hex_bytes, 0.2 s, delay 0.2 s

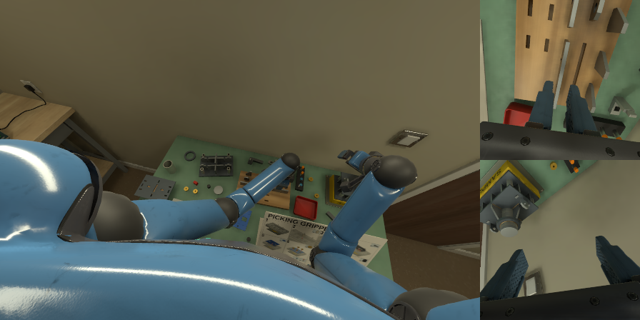R 405 517 307, 26 79 56, -77 -18 61, 94. L 198 797 349, 1 100 0, 21 0 98, 21. Base. Camera 902, 0 85 53, 100 0 0

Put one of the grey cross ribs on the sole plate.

8008008008008008000008047FD92B800800800C6C800800800
